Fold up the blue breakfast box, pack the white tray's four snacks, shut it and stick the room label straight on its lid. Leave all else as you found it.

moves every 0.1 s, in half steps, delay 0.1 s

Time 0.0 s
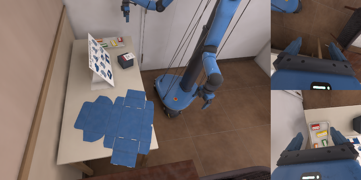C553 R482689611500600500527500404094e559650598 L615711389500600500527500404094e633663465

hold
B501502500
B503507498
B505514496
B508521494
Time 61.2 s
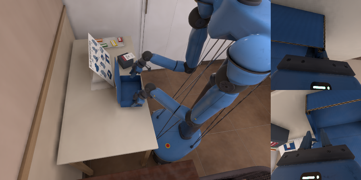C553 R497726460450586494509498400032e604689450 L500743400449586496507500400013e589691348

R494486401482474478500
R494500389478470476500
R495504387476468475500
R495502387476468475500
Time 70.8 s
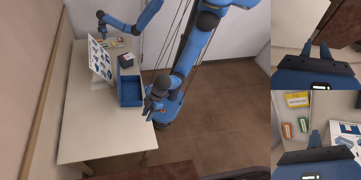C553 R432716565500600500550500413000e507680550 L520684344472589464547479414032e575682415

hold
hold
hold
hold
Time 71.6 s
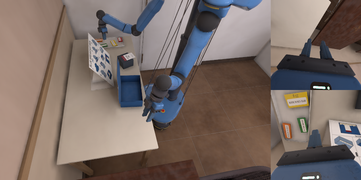C553 R432716565500600500552500415000e507680550 L520684344472589464547480414032e575682414

R523526537500444500540
R523524537500444500540
R521522535500444500540
R522524534500444500540
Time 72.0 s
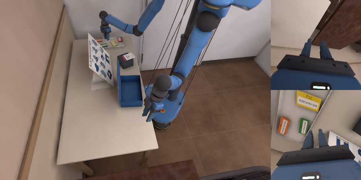C553 R436721573500600500582500443028e511682552 L520684344472589464547480414032e575682414

R522524534500444500532
R521524535500444500500
R521524535500446500500
R520524537502444501500
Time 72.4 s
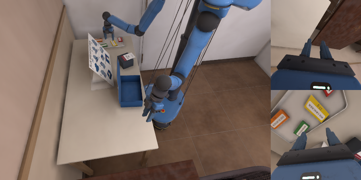C553 R441726581500600499598500482067e514683554 L520684344472589464547480414032e575682414

R520522537502444501500
R521522535500444500500
R522524534500444500500
R521522533500448500500
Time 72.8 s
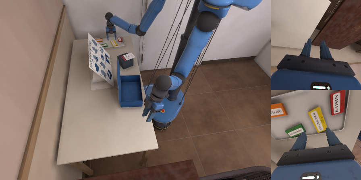C553 R446732589500600499597500525067e517684555 L520684344472589464547480414032e575682414

R512514521503468500500
hold
R500500500500498500500
hold
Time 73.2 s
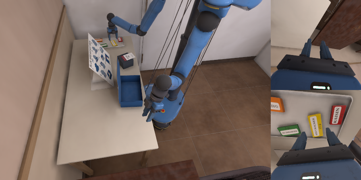C553 R448734592500600500590500543067e519684556 L520684344472589464547480414032e575682414

hold
hold
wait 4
R500544503500502500503
R502584504500502500497
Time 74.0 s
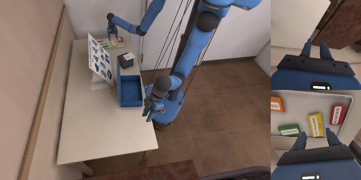C553 R448735593500600500590500543067e519684556 L520684344472589464547480414032e575682414

R503570502500502500500
R500532503
R500510500500500500497
R500502500500500500497
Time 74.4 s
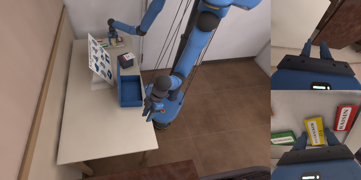C553 R448748593500600500591500542064e519684556 L520684344472589464547480414032e575682414

hold
hold
R500500500500500500497
R501500498500500500497
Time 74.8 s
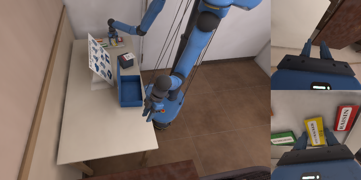C553 R448748593500600500591500542061e519684557 L520684344472589464547480414032e575682414

hold
hold
hold
R500498500500500500497
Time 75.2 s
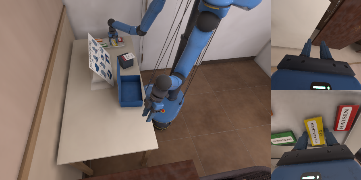C553 R448748593500600500591500542058e519684556 L520684344472589464547480414032e575682414

hold
R499500502500500500497
hold
R502498501500500500497
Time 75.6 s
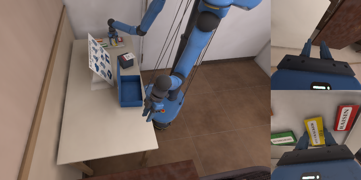C553 R448748593500600500591500542052e519684556 L520684344472589464547480414032e575682414

hold
R500500500500500500497
R500500500
hold
